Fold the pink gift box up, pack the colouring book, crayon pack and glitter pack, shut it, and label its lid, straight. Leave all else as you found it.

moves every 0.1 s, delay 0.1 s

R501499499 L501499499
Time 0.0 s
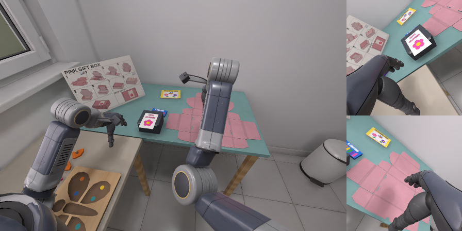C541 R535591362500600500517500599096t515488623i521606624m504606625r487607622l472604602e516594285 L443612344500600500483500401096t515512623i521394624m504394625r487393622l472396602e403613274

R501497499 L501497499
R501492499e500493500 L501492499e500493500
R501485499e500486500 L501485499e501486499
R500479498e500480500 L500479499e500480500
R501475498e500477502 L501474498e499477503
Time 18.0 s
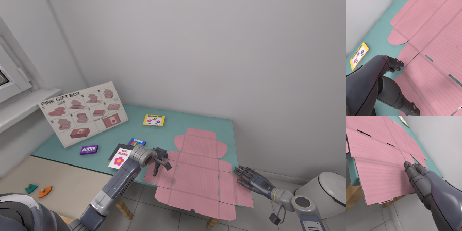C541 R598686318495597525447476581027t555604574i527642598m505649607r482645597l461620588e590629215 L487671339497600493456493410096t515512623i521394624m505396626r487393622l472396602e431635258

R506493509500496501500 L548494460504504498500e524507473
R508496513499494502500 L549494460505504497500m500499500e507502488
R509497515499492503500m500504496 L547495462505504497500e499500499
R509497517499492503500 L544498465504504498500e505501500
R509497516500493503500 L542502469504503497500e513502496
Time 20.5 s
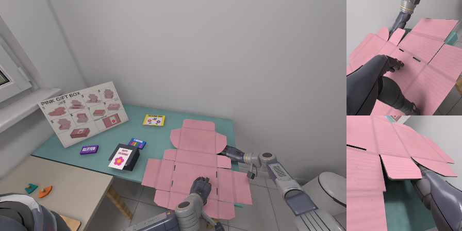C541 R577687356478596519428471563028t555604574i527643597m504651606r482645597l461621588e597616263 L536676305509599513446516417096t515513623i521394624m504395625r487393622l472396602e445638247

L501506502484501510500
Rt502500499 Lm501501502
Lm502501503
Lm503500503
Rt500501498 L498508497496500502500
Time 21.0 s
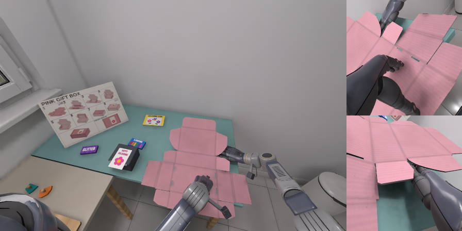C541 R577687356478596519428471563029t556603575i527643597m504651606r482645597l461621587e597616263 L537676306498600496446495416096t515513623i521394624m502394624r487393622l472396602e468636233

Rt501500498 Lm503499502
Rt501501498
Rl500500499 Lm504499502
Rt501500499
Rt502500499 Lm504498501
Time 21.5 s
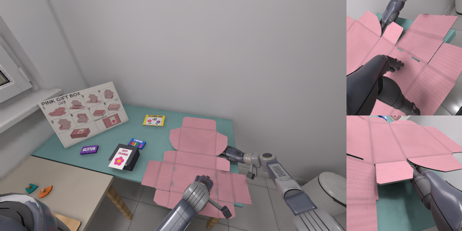C541 R577687356478596519428471563028t555604574i527643597m504651606r482645597l461621588e597616264 L537676306498600496446495416096t515512623i521394624m503395625r487393622l472396602e468636233

Rl499503496
hold
R496496503506497500500 Lm504498501
R492493510516491500500t503499499i499501499 Lm504497501
R489490513524487499500t503499499
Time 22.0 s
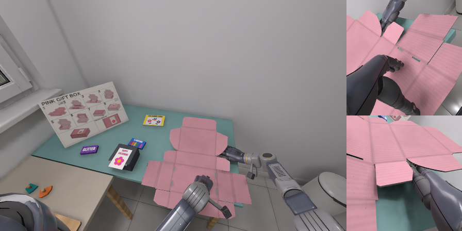C541 R577687357477595522427468561028t555604574i527643597m504651606r482645597l461620588e596616264 L537676306498600496446495416096t515512623i521394624m503395625r487393622l472396602e468636233

R489486512526486497500 L498509497
R489483505523488493500
R489479496517491489500t501500500i501500500 Lm504497501
R488476487511495486500e513513462
R487476482503499482500t502499500e517507460 Lm504496500
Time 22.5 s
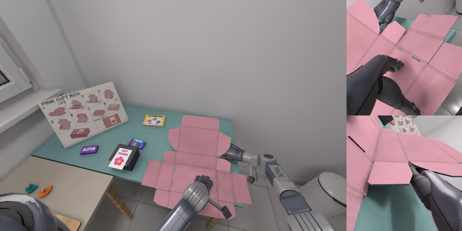C541 R572678362476582552414458528028t555604574i526644596m504651606r482645597l460621588e594619262 L537676306498600496446495416096t515512623i521394624m504395626r487393622l472396602e468636233

R487480478498501481500i500499501e517502465
R490488474498501486500e512502469 L498511496498500501500
R491496471498500492500 L497512496500499500500
R493503470498500496500t501500499 L496513496500499500500
R494508472498500498500t503499499 L496513497499498500500
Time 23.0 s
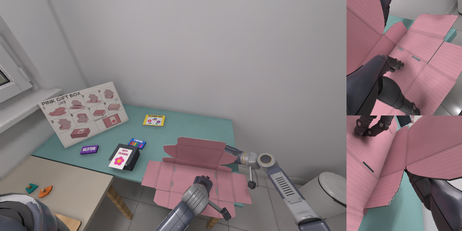C541 R568670350498585553406481527028t555604574i527643597m504651606r482645597l460621588e601622244 L537676306499600499447499415096t515512623i521394624m505393625r487393622l472396602e464636234

R494513474497499499500t504499499 L495514497499498500500
R495513480 L495514497499498501500
R500500500t506499500e503498500 L496510499497499502500m501500502
R504488519501500500500e511490518 L497508500494500504500
R509485531501500502500t502500500 L497507500493500504500m500502502
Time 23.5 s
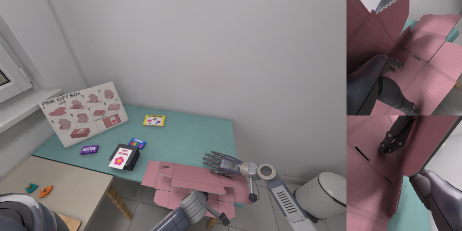C541 R566674341499587550405483527028t555604574i527643597m504651606r482645597l460621588e599625236 L536677306503600504450505414096t515512623i521394624m507391624r487393622l472396602e458638237

R512489535499502505500t501499500 L497507500492500504500m499502502
R519492535497507506500t501499500 L497506500492500504500m499503502
R527494529495511505500 L497504499494499504500m498503502
R537496512494509503500t498501500 L496495499498499502500m498504502
R544498496494505502500t497502501e512488503 L495485498502500500500m497505502
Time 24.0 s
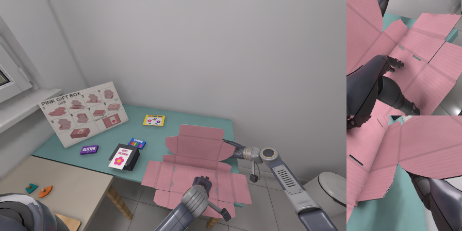C541 R575668358496589546410477537030t559602574i527643597m504651606r482645597l460621588e602618252 L536676306500600498450498413096t515512623i521394624m507390625r487393622l472396602e464636234

R547498488494503502500t498501500e514487500 L493479498505503498500
R544498486494502502500t499500500e512487502 L489480497507506498500m499500499
R537499487494502501500e509488503 L484486497507511499500
R531499489495502501500 L482490498507515500500e438497559
R526499486494500501500 L478493498507518501500e439487558
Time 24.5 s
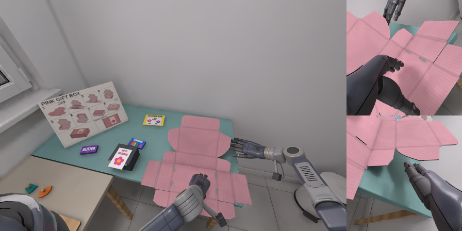C541 R598668353495593536413479545028t556604574i527643597m504651606r482645597l460621588e608611253 L531668305502600508442507419096t515512623i521394624m504395626r487393622l472396602e447639244

R522498478492498502500 L472496496508521502500
R515495469491496503500 L469496494509524503500
R505494462489493504500 L468496494510525503500
R495494460489492504500 L468496495510525503500
R486496462490492503500e506499484 L467496496510525503500
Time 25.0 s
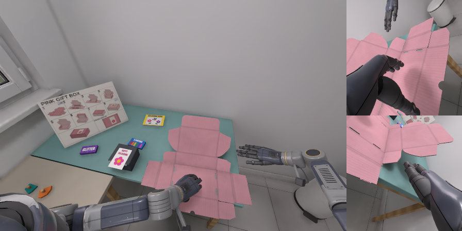C541 R608667338489597521412481543028t556604574i527643597m504651606r482645597l460621587e612607250 L517664303504597523414516451096t515512623i521394624m504394626r487393622l472396602e414624271

R478500469492493502500 L467496496510525503500
R470503479494494502500l501500500 L468496496510525503500
R462506487496495501500l500500499 L468496497509524503500
R456509494498496501500 L467496497509524503500
R453510498500497501500l500500499e490512497 L468495497510525503500
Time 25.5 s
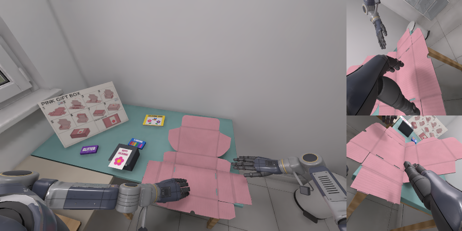C541 R595667324484599506408483534028t556604574i527643597m504651606r482645597l461620589e612611242 L500662302513592537401515498096t515512623i521394624m504394626r487393622l472396602e393595283

R452510499500497500500l499503496e491510499 L468495496510525502500
R460508498e491509500 L473497496508521502500
R478504499500499500500 L485498498504512502500
R494501499
L501500500500500500500
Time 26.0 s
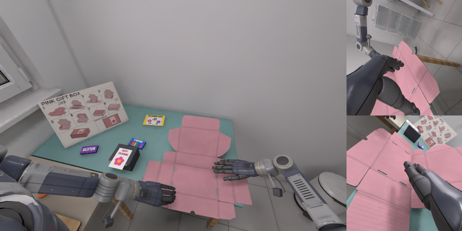C541 R575672323484599505406483530028t556604574i527643597m504651606r482645597l461620589e608616241 L486660301525586544408508537096t515512623i521394624m504394626r487393622l472396602e388571286

hold
hold
Rt500500501i500499501m500501498
Rt500496505i501494507m500487511r500495506l500499500
Rt497489512i502487513m500433520r502460523l501486510
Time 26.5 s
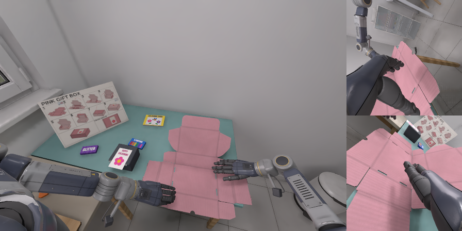C541 R574672323483598505406483530027t556603575i527642598m504649607r482645598l461620589e608616241 L486660301525586544408508537096t515512623i521394624m504394626r487393622l472396602e388571286

Rt490483516i502475519m501398488r506410509l509444513
Rt480480514i502480514m501412443r507402463l516421482
Rt482486508i501487508r505438441l514439454
Rt488494503i500491505r502483457l510477457
Rt496497501i499492503l503499479
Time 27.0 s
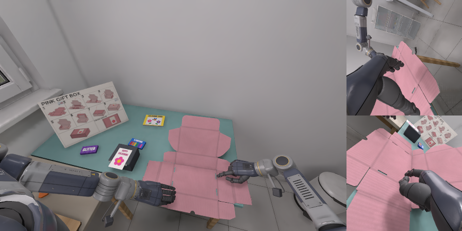C541 R575672323483598505406483530000t535581594i529617618m506539570r490536569l477537567e608616241 L486660301525586543408508537096t515512623i521394624m504394626r487393622l472396602e388571286

Rt499497501m500501495r500501494l501501493
Rt500497502r500502495 Lt502499501i500499500
Rt500498501 Lt527482502i501490496m500494499r500498500
Rt499500499 Lt554452493i503480490m500483496r499489496l498497498
Rt500500499 Lt556424473i505468478m500467488r497476488l495493495
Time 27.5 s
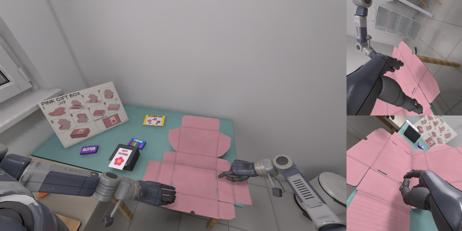C541 R574672323483598505406483530000t533578595i528609621m505540564r490538559l478538554e608616241 L486660301525586543408508537096t532503625i522389622m504390625r487391621l472395602e388571286

Lt524412455i505472477m500463481r496472483l491486489
Lt490431460m501476485l491484486
Lt478461477i501494493m501490491r498490492l493489489
Lt490488493i500500499m500496495r499495495l497495494
Lt495500503i501507507m500514511r500502502
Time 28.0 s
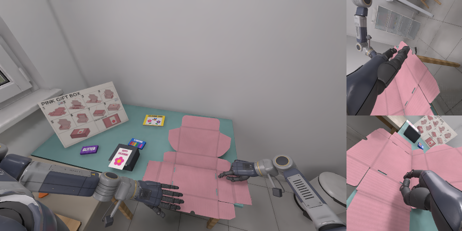C541 R574672323483598505406483530000t533578594i528609621m505540564r490538559l478538554e608616241 L486660301525586543408508537031t562401577i527358598m505351606r483361603l461380589e388571286

Lt492509512i502513512m500564521r502542519l501516511
Lt483515516i502525519m501603490r506590502l509558513
Lt476516513m501587446r507593457l516580483
Lt479511506i501513508m501542444r504555439l514560454
Lt488507503i500508504r501512457l510523458
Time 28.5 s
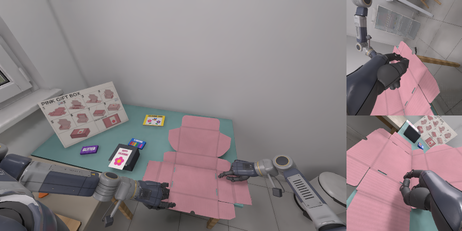C541 R574672323483598505406483530000t533578595i528609621m505540564r490538559l478538554e608616241 L486660301525586543408508537000t540416594i529383618m506459582r489460586l472455589e388571286

Lt497503500i500506503m500500493r500499485l503502481
Lt500503500m500499495r500499496
R492499502501499500500 L502503498501500500500t500502501l500500498
R471498507501498500500 L507510495502501500500t500502500
R453498511500497500500 L510516493503502501500l500500498
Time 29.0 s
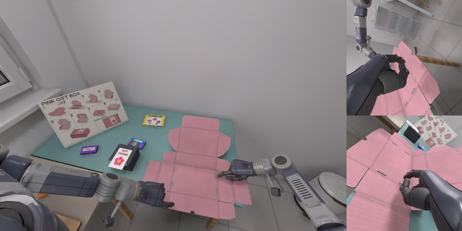C541 R572672324483598505406483529000t533578595i528609621m505540564r490538559l478538554e607616241 L487661301525586544408508537000t533421595i529390621m505459565r490462559l478464558e388572286

R448498512500497500500e492502520 L512518492503502501500
R455501510e493501518 L512518492503501501500l501500498
R470508506501499500500 L513518492503501501500l501499499
R484514502501499501500 L512518492503502501500l500499499
R494519501 L512518493503502501500
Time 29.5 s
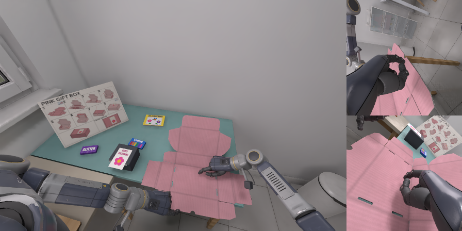C541 R550674329483598505405483525000t533578595i528609621m505540564r490538558l478538554e603618249 L494671297525584548409504541000t533422594i529390621m505459564r490462559l479463555e392586286

R498521500 L510519495e506526491
R499522499 L506520499501501500500e505523489
R499518499 L503516506
R500514498i500498501 L503505514
Ri500497502 L503492519497498499500
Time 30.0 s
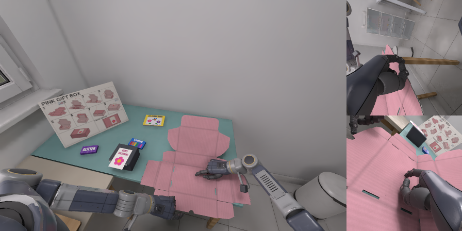C541 R549683330480598506406479525000t533578595i529617618m505540564r490538558l478538554e599621252 L498681298526583550409502542000t533422594i529390621m505459564r490462559l478463555e395598283

R499508499499499496500i500494504 L501478515493495498500
Ri501491505 L500470514488492498500i497502501
L501469518483488498500i497502501
Ri502486507 L503474525480485500500i495502501
Ri503486507 L504484533479482504500
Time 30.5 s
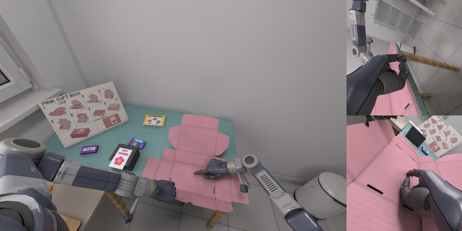C541 R549683331480598506406479526000t533578595i526622616m505540564r490538558l478538554e599621252 L498669306522591535405512529000t533422594i534390621m505459564r490462559l478463555e399583297

R500507497i503484507 L506494536480480507500i493501501
Ri503483507 L507505535484479509500
Ri503481508 L504507523491485507500i493502500
Ri504481508 L497496498501500499500i493502500
Ri504479508 L490483479507508493500i493502500
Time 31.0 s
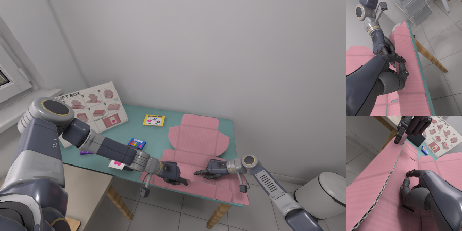C541 R548683330479598506406478526000t533578595i527620617m505540564r490538558l478538554e598621251 L500668319506599513400506500000t533422594i530390621m505459564r490462559l478463555e417563314

Ri504477508 L483479475502502491500i495502501
Ri504475508 L477481480494492491500i497502501
Ri504476508 L473484487489484493500i498502501
Ri504475507 L472487496489481493500i504498500
Ri503474507 L471491508493481492500i505497499
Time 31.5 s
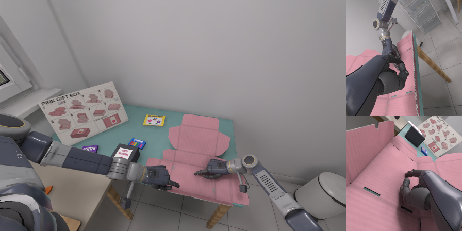C541 R548683331479598506406478526000t533578595i529617618m505540564r490538558l478538554e599621251 L490658309520598509403521490000t533422594i524393622m505459564r490462559l478463555e398564299

Ri502473507 L470494518497481491500
Ri501473507 L470497525500482491500
Ri500473506 L475499524502485493500
Ri500473506 L487500514
Ri500473506 L497500504501498499500
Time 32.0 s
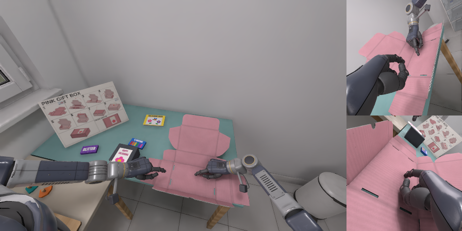C541 R548682331478597506406478526000t533578595i530613619m505540564r490538558l478538554e599621251 L476656320531594515415534460000t533422594i528390621m505459564r490462559l478463555e385567280

hold
Ri499473506
hold
hold
Ri499472507 L503499499
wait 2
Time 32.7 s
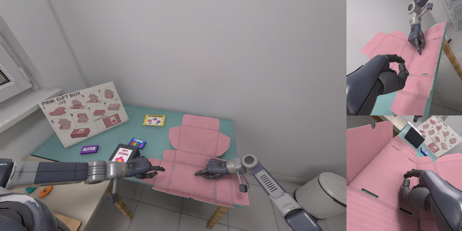C541 R548682331478597506406477526000t533578595i530613620m505540564r490538558l478538554e599621251 L476656320531594515415535460000t533422594i528390621m505459564r490462559l478463555e384567278

Ri499470507
Ri498469507
Ri498468507
Lt500504505i500501501m500501502
Ri498468506 Lt497523522i497502502m500503517r500505507l501501503
Lt492552531i494504503m500481548r499497537l502504519
Ri498468506 Lt486574524i494505503m499451556r496461561l499486546
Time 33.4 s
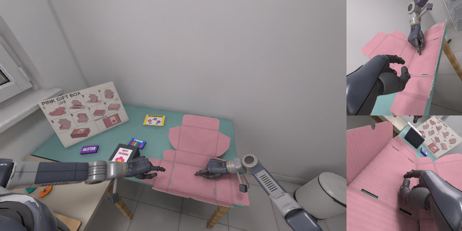C541 R548682331478597506406477526000t533578595i529612621m505540564r490538558l478538554e599621251 L476656320531594515415535460000t532435609i527391622m505463576r490466564l479464557e384568279

Lt486562508i496503501m499440539r498432551l493449548
Ri498468506 Lt489540497l493436527
Lt495519496m500479501l497452502
Lt498509498m500488499r500486498l499477493
Ri498467506 Ll500490495
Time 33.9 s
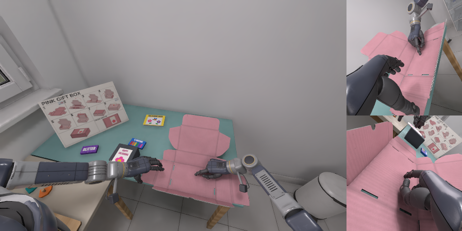C541 R548682331478597506406477526000t533578595i529612621m505540564r490538558l478538554e599621251 L476656320531594515415535460096t516510623i521394624m504400626r488400623l472403606e384568279

hold
L507501498498497502500t500489502i500511502m500507500r500506499l500507503
L519502493494489505500t500489501i500517501m500512500r500512500l500511505
L530502487491483507500t500487501m500512500r500511500l499505502
L534501485490480509500t500490500i500504500m500511500r500511500l499503501e515584466
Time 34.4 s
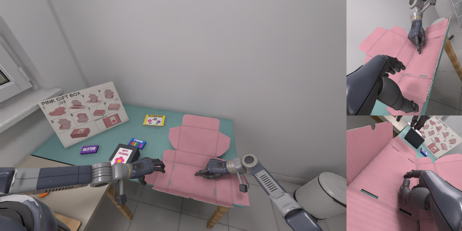C541 R548682331478597506406477526000t533578595i529611621m505540564r490538558l478538554e599621251 L481657318525596512419528449081t515502625i521408625m504403625r488403622l473409608e384575275

Ri498467505 L535501487489478510500t500496500i500502500m500505500r500504500e532578486
Ri498467505 L536501488489476510500t500496500m500505500r500504500e548573501
L538502487489475511500t500494500i500506500m500501500r500503500e562569508
L536503487489476511500t499500500i500501500m500502500r500501500e571561508
L534503487489478510500t500501500r500501500
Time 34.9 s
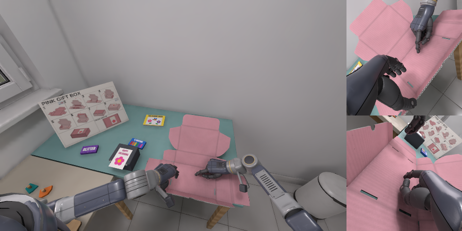C541 R548682331478597506406477526000t533578595i529610621m505540564r490538558l478538554e599621252 L500658311506600499445502416064t515492625i521414625m504412625r488411622l473413610e403616268

L531506487490481509500t500502500
L527511488492484508500e562527488
L518518490494488506500e542516484
L509524494497494503500e517508484
L503523501499498501500
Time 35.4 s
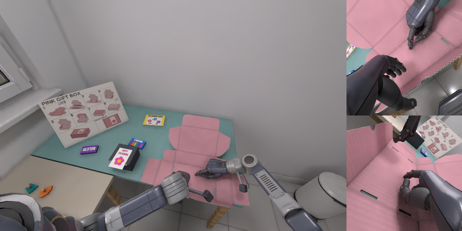C541 R547682331477597506406477526000t533578595i529610621m505540564r490538558l478538554e598621252 L512664305495598483474482405066t515494625i521413625m504413625r488412622l473413610e437635265

L502519508
L503513512
L504508516
L504505518
L504504519
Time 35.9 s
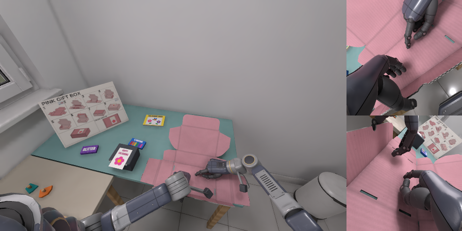C541 R548682331477597506406477526000t533578595i529610621m505540564r490538558l478538554e598621252 L514672311495598483475482405068t515495625i521413625m504413625r488412622l473413610e438635265

L504508515t500498500
L503515508t500497500
R506505496 L501516502
R507492496
R511481497499500494500i498472504e513491496 L499512497i500495501m500496501
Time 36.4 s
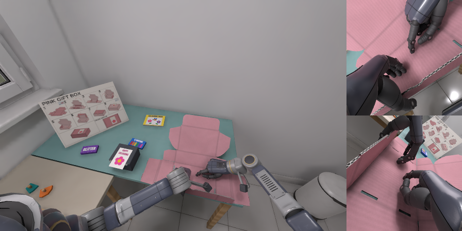C541 R548681331479598506406478525000t533578595i529602624m505540564r490538558l478538554e599621252 L515675317497599485474485405063t515494624i521416625m504416625r488412622l473413610e439634269

R515475497500501497500i497479501e515491492 Lt500498500
R523471495501504500500i500507500e515493484 Li500493501m500495501
R537470490501508502500i501519498e514496473 Lt500498500m500494501
R548473488501511504500i501520497e511497468 Li501491500
R552477490501512505500i501513497e508498470 Li501490500m499493501
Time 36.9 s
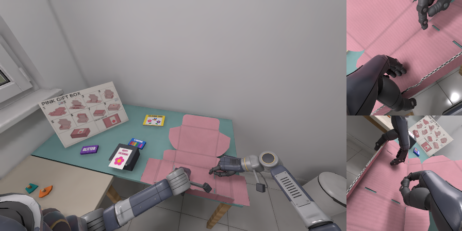C541 R562666327480598508408478533000t533578595i528596625m505540564r490538558l478538554e605618244 L515675317497599486474486404062t515493624i520417625m504415625r488412622l473413610e439635268

R553485496502512505500i501510497e506498479 Li501489500
R554495503503511506500e504497490 Li501489500
R555505510503511507500e503496501 Li502488500m500493501
R555511515503510507500e504494512 Li502488500
R542511513503508505500 Lt501500500i502487499
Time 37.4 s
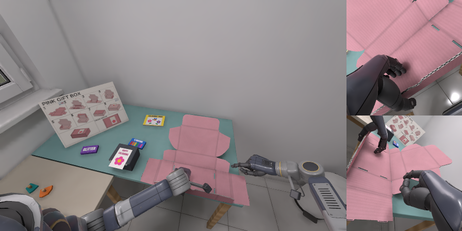C541 R591662328471594519421465551000t533578595i529609622m505540564r490538558l478538554e608617235 L515675317497599486474486404063t515493624i520416625m504414625r488412622l473413610e439635268

R520506507 Li502486499m500493501
hold
Li503485499
Li503484499m499492501
hold
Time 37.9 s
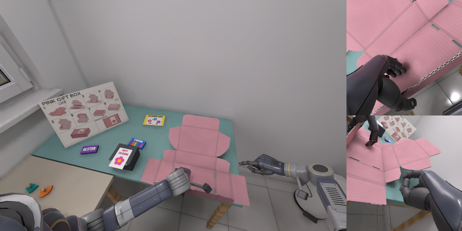C541 R599664331469592522425462554000t533578595i529609622m505540564r490538558l478538554e609615239 L515675317497599486474486404064t515494624i521415625m504413625r488412622l473412610e439635268

Li503484499
R500502503 Lt500500501i503483499
Lm499493502
hold
Lt500501500i503486498
Lt500493500i500501500m500500501r500506500l500503500
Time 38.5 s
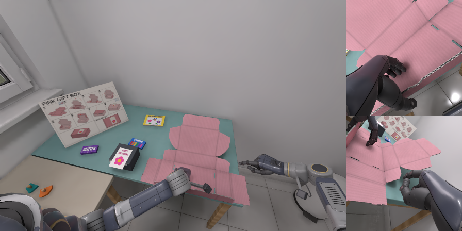C541 R599665331469593522425462554000t533578595i529609622m505540564r490538558l478538554e609615240 L515675317497599487474486404068t515495625i522411626m504412625r488412622l473412610e439635268

R499501502 Li499505500m500501500l500503500
R496512509501503501500 Li499506500l500502499
R491527518502506502500 Lt501494500i499507500m500501500r500503500l499500498
R487534523502506503500 Lt501495499i499507500m500502500r500503500l499500498
R486534523502506503500 Lt500495499i499508500m500502500r500504500l499502498
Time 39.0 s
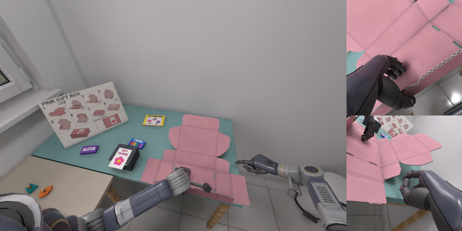C541 R596672336468591526429459557000t533578595i529609622m505540564r490538558l478538554e606617242 L515675317497599487474487404059t515488625i522413625m504416625r488418622l473418611e438635268

R481525516502505502500 Lt500494499i499509500m500503500r500504500l500502499
R475513507e490508499 Lt500495500l500502500
R479498495499502500500e496507484 Lt500496501i499506501
R490487484498503499500e500507472 Lt500498501
R493482477498504498500 Lt500499500i500506501m501500501
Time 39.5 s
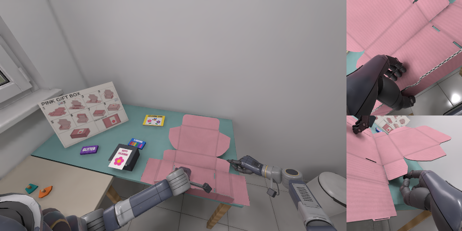C541 R587680340468590528434457562000t533578595i529609622m505540564r490538558l478538554e600622245 L515675317497599487474487404057t515488625i521414625m504419625r488423622l472421609e438635267

R489480476498505497500 Li500506501
R482481479499507497500 Lt500500499m500499500
R476483482501508496500i500501499
R471487487503508496500e470515469 Li499505500
R467491492505508497500i501502499e464516475
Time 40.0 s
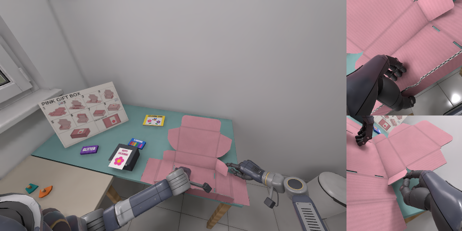C541 R579670329477592531440462570000t533578595i528609622m505540564r490538558l478538554e593628224 L515675317497599487474487404058t515489624i522414625m504418625r488423622l472421609e438635267

R466496499506507498500e461515483
R467501506507506499500e468510490 Lt500500501
R470507511507505499500e485504495
R473512515507506499500e498500499
R480517518506506500500i501502499e503500505
